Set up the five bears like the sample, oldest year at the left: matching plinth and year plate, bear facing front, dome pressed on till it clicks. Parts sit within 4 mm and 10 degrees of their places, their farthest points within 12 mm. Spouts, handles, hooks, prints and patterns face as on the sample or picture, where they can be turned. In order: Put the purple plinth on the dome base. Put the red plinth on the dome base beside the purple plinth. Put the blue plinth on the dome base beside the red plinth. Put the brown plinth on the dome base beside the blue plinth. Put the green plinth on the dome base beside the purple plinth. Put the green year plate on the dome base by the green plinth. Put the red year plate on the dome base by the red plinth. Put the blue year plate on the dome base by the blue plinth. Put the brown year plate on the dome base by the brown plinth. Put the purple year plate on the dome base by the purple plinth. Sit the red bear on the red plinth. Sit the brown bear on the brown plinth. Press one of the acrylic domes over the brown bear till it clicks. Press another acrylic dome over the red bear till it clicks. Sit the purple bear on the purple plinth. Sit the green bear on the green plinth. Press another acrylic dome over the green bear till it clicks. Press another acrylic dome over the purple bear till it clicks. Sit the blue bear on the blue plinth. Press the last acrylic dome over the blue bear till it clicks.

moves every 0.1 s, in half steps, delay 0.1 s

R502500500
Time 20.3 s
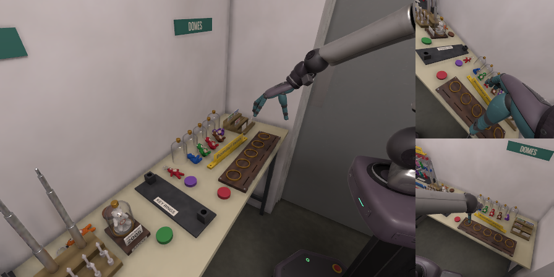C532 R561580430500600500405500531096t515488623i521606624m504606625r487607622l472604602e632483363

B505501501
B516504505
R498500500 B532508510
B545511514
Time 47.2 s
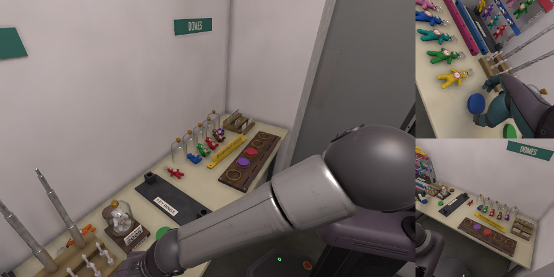C532 R455643308501599512400500506063t515508625i524586625m506586625r490541566l479539559e549532298

hold
R503498504
R503496505
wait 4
R501510504
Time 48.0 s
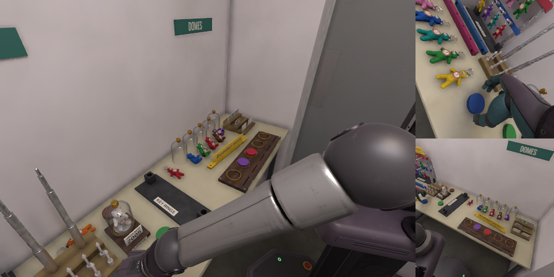C532 R455643309501599512400500506063t515508625i524586625m506586625r490541566l479539559e549532299

R499522506
R500532508500498500500
R500534510
R502532508
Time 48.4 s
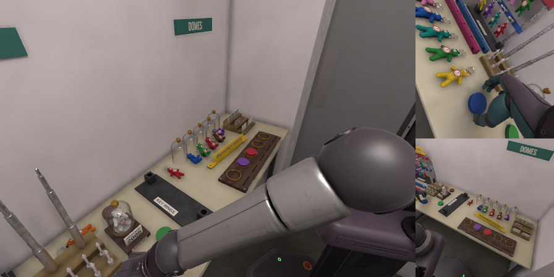C532 R455646309501599512400500505063t515508625i524586625m506586625r490541566l479539559e547534299

R503528505
hold
R501508504
hold
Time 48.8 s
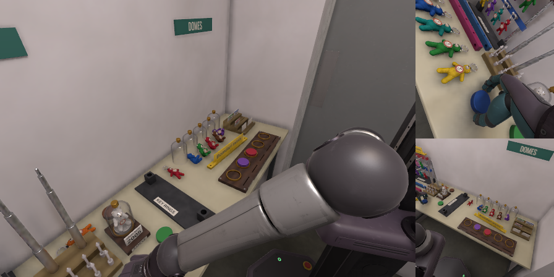C532 R455650310501599512400500505063t515508625i524586625m506586625r490541566l479539559e545536299

hold
R502498502
hold
Rt500504500i500495500m500495500
hold
Rt500504500i500495500m500495500
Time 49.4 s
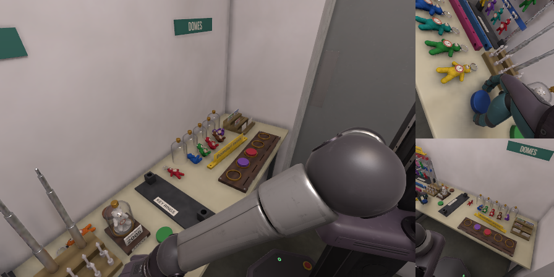C532 R455651310501599512400500505061t515509625i524585625m506585625r490541566l479539559e545537299

Rt500504500i500495500m500495500
Rt500504500
Rt499500500i500499500m501500500
Rt500505500i500499500m500499500r500500499l500500499
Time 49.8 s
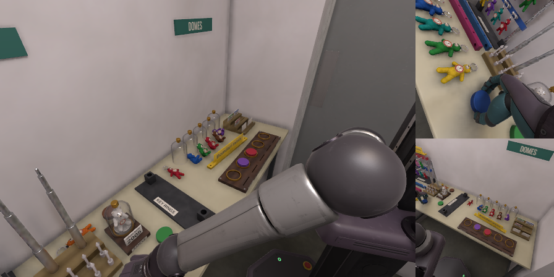C532 R455651310501599512400500505052t515512625i524579625m506579625r490541566l479539559e545536299

Rt500507500i500498500m500498500r500500497l500500497
R503490504l501500497
R505472505t501507499i499496500m500496499r500500497
R514450520500502500500t501507499i499495500m500495499r500500497l501501498
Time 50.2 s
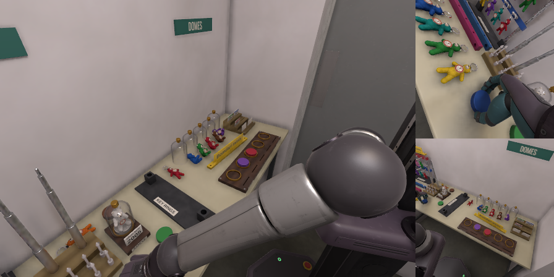C532 R455650310501599512400500505051t515513625i524580625m506580625r490541564l479539557e545536299

R531430545500504500500l500500498
R549424572500506500500r500500497l500500498
R564430595500508500500t500508499r500500497l500501498
R573444610500510500500
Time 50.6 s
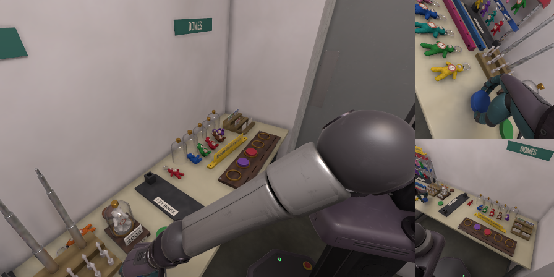C532 R458642315501599512400500506050t516513625i523579626m506579625r490541561l479539555e548527303

R580458617502510500500
R583468622500510500500i500496499r499501499l500501499
R584474624500510500500
R584478624500512500500
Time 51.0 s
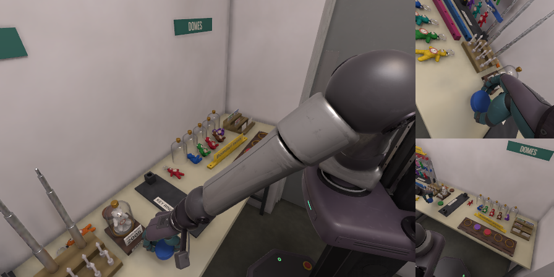C532 R470634333501599512401500512050t515513624i523579626m506579625r490541558l479541553e551513313

R584482624500512500500
R584486624500512498500
R584490624500510498500
R584492624500510500500
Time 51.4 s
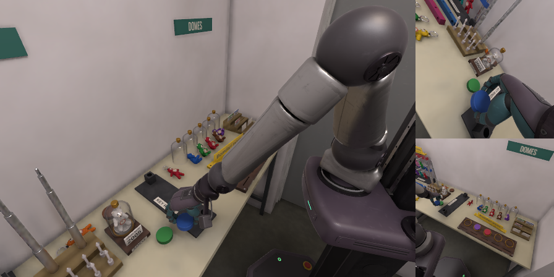C532 R483631353502599512402499518050t515513624i524578625m506579625r490542558l478541552e551503329

R584494624500510500500
R584496624500510500500
R584496624500510500500
R584498624500512500500
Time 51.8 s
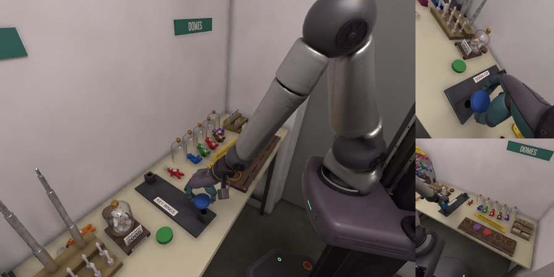C532 R497630375503599511403500524050t515513624i524578625m506579625r490542558l478541552e552497350

R584500624500512500500
R584502624500512500500
R584502626500510498500
R584504626500510500500
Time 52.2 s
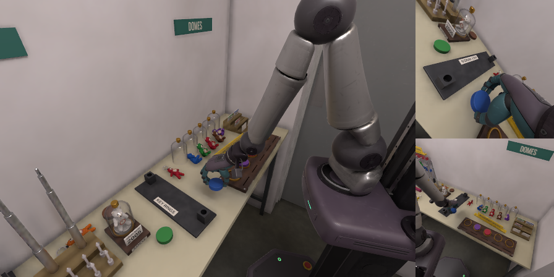C532 R509630392503599511404500529050t515513624i524578625m506579625r490542558l478541552e554495363

R584504626500510500500
R586506624500512500500
R584506624500512500500
R586506624502512500500
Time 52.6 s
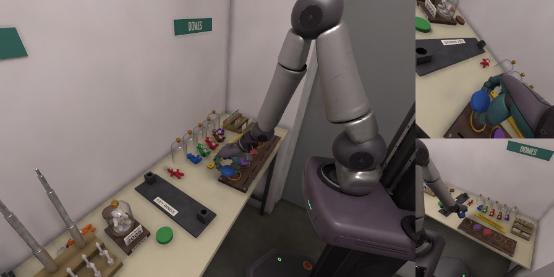C532 R521631412504599511406500535050t515513624i524578625m506579625r490542558l478541552e558495379

R586508624502510500500
R586510624502510500500
R584510624500510500500
R584510624500512500500
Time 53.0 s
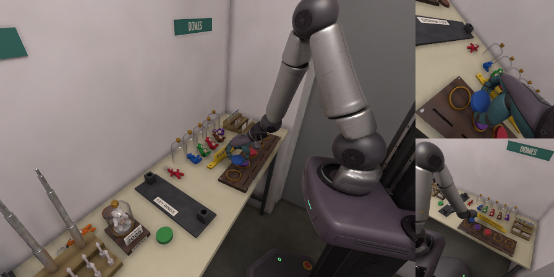C532 R534632432505599511408500540050t515513624i524578625m506579625r490542558l478541552e565497393

R584510624500512500500e539526572
R583512622500512500500
R583512622500510500500
R583514622500510500500
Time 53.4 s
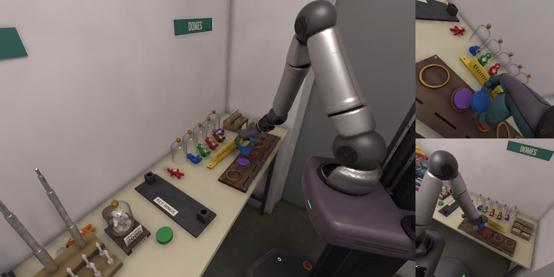C532 R547634452505599511411500546050t515513624i524578625m506579625r490542558l478541552e571501405

R585514622502510500500
R583516620502510500500
R581518618502510500500
R569526598500510500500t501508500r500501499
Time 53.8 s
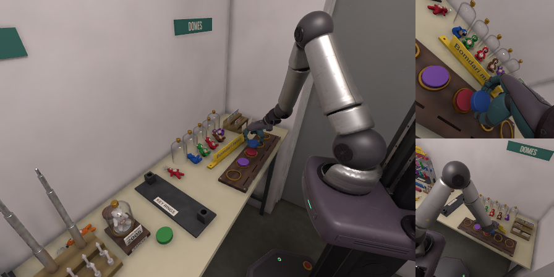C532 R562637474506599510414500551050t515513624i524578625m506579625r490542558l478541552e578509418

R545534564
R523534532
R508524511
hold
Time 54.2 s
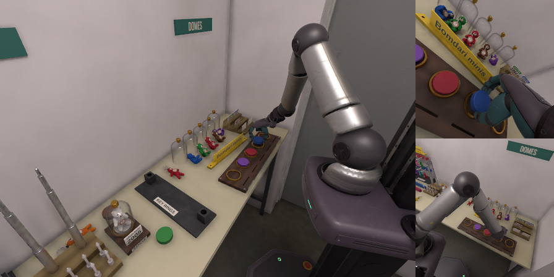C532 R569642484506599510416500554050t516513625i524578625m506579625r490542557l478541552e579514424

hold
hold
R502498498
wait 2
R501498496
R501498494
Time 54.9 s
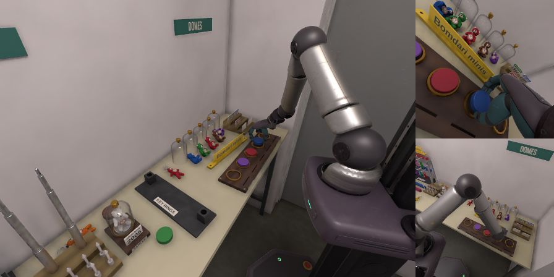C532 R569643484506599510416500554050t516513625i524578625m506579625r490542557l478541552e580515425

hold
hold
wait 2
R501506496
R501514496
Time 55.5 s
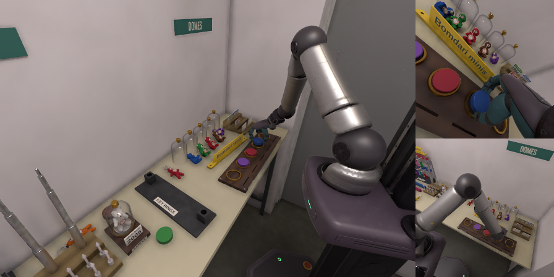C532 R569643484506599510416500554050t516513625i524578625m506579625r490542557l478541552e579515425

R501520496
R502522498
hold
hold
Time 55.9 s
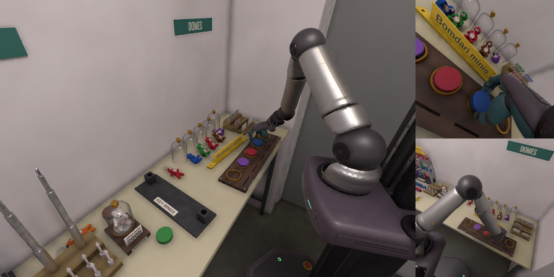C532 R569646484506599510416500554050t516513625i524578625m506578625r490542557l478541552e579518427

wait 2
Rt500504500i500498500m500498500
Rt500501500i500500501m500500501
R502500498t500498500i500502500m500502500
R502496498t500496500i500504500m500505500
R499482496t500495500i500507500m500508500r500500502l500500502
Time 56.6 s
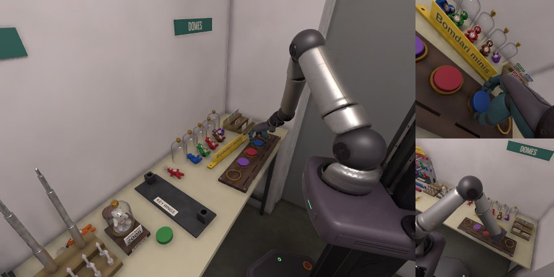C532 R569647484506599510416500554053t516511625i524579625m506579625r490542557l478541552e579518427

R495464493i500507500m500507500r500500503l500500503
R471442477500496500500t500499500i500503500m500503500r500500504l500499503
R443432458500490500500r500500504l501498505
R415436440500486500500r500497504l501498503
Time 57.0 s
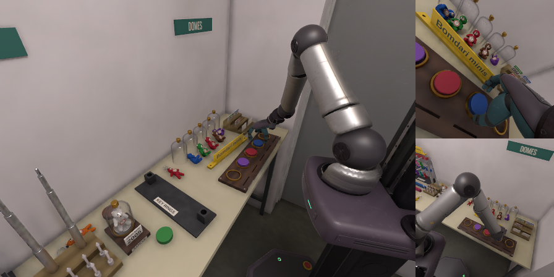C532 R567641482506599510416500554064t516507625i524586625m506586625r490542561l478541555e579514424

R398450427500484500500r500498504l501499503
R388464418500482500500l500500502
R386472417500482500500
R383478415500482500500r500500501
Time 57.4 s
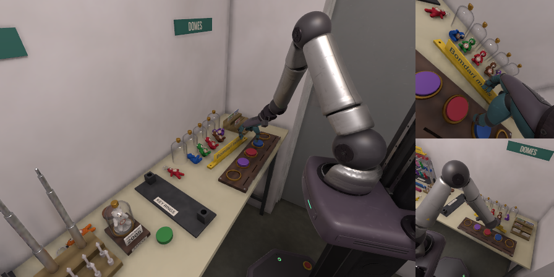C532 R549633470505599511411500545063t516508625i524586625m506586625r490540565l478539559e573505412

R383484415500482500500
R383488413500482500500
R381492414500480500500
R381494414500480500500
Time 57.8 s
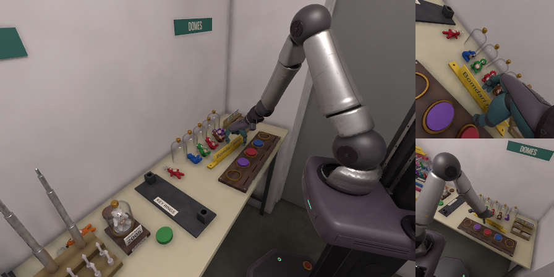C532 R532631458504599511407500537063t516508625i524586625m506586625r490540566l478539560e569502406

R381496416500480500500
R381496416500482500500
R383498415500482500500
R383500415500482500500
